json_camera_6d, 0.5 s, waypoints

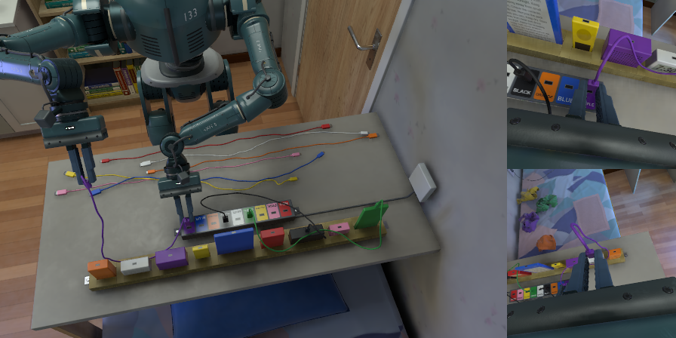R -345 18 800, 13 96 23, -98 16 -10, 10. L -186 136 1075, 14 96 23, -98 17 -10, 14. Base. Camera 1052, 0 -53 -85
{"right": {"position": [-0.345, 0.018, 0.800], "rotation": [0.134, 0.216, -0.967, -0.982, 0.160, -0.100], "gripper": 0.010}, "left": {"position": [-0.186, 0.136, 1.075], "rotation": [0.134, 0.208, -0.969, -0.981, 0.165, -0.101], "gripper": 0.014}, "base": [0.000, 0.000, 0.000]}

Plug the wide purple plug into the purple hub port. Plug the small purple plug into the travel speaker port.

{"right": {"position": [-0.346, 0.018, 0.800], "rotation": [0.134, 0.217, -0.967, -0.982, 0.160, -0.101], "gripper": 0.000}, "left": {"position": [-0.186, 0.149, 1.095], "rotation": [0.133, 0.210, -0.969, -0.981, 0.167, -0.098], "gripper": 0.000}, "base": [0.000, 0.000, 0.000]}
